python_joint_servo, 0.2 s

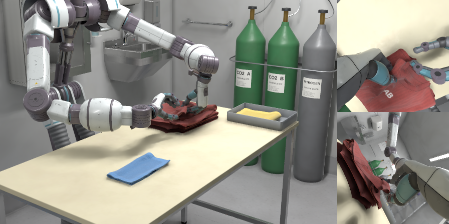R joints 46 33 -44 85 136 -59 -124, 651 18 119, 30 83 -48, -43 57 70, 40, tips 21 28 153, 30 88 155, 6 88 155. L joints 75 31 -67 81 75 -104 45, 639 128 105, -81 1 -59, -59 1 81, 0, tips 21 -48 154, 31 -67 156, 6 -65 155. Torso joints 526. Base. Camera 1875 -1728 764, -56 78 -29, 81 58 0
right.servo_j([0.810, 0.568, -0.769, 1.492, 2.380, -1.025, -2.168])
right.gripper.move(0.040)
right.move_thumb(0.021, 0.028, 0.153)
right.move_index(0.030, 0.088, 0.155)
right.move_middle(0.006, 0.088, 0.155)
left.servo_j([1.317, 0.547, -1.165, 1.419, 1.316, -1.815, 0.784])
left.gripper.move(0.000)
left.move_thumb(0.021, -0.048, 0.154)
left.move_index(0.031, -0.067, 0.156)
left.move_middle(0.006, -0.065, 0.155)
torso.move(0.526)
base.move(0.000, 0.000, 0.000)

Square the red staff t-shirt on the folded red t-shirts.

right.servo_j([0.811, 0.576, -0.775, 1.497, 2.384, -1.019, -2.130])
right.move_thumb(0.021, 0.027, 0.154)
right.move_index(0.030, 0.089, 0.155)
right.move_middle(0.006, 0.088, 0.154)
left.servo_j([1.321, 0.548, -1.162, 1.420, 1.319, -1.821, 0.785])
left.move_thumb(0.023, -0.070, 0.147)
left.move_index(0.029, -0.051, 0.150)
left.move_middle(0.007, -0.059, 0.152)
